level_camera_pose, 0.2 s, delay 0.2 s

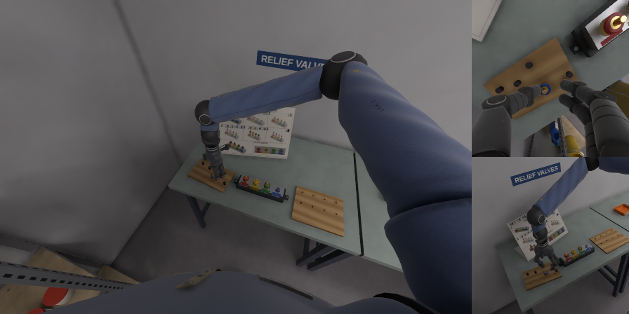R -103 739 519, 0 100 0, 47 0 -88, 33, tips 0 -29 177, 15 27 178, -15 27 178. Base. Camera 827, 0 77 64, 100 0 0
R474685380500600500547500412033t500500500i500500500m500500500 B500500500

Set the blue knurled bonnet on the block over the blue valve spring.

R470686381500600500547501412033
